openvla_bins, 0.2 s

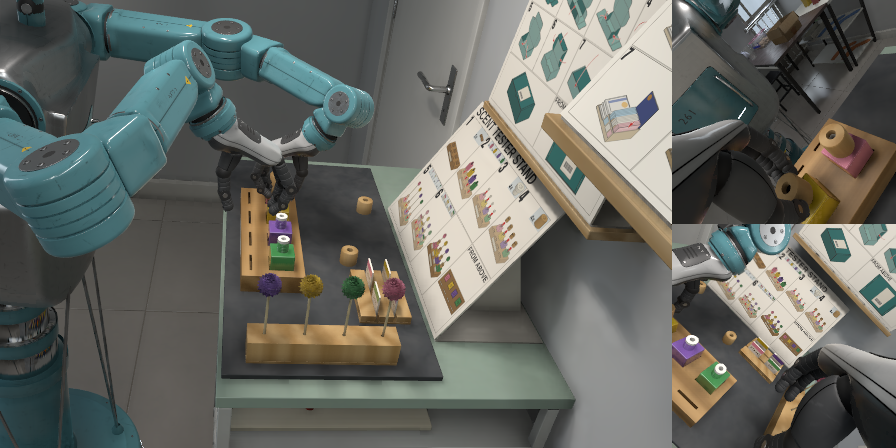R -125 -31 990, -13 85 51, 98 2 22, 50, tips 15 14 124, 24 79 125, 7 79 125. L -106 -60 1256, -14 84 52, 98 18 -3, 24, tips 16 -25 124, 23 -64 125, 7 -65 125. Base. Camera 715, 13 -85 -52

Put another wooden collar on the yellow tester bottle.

128 128 128 128 128 128 134 128 128 128 128 128 128 128 128 128 128 128 128 129 117 119 27 128 138 131 129 122 130 128 125 130 128 128 128
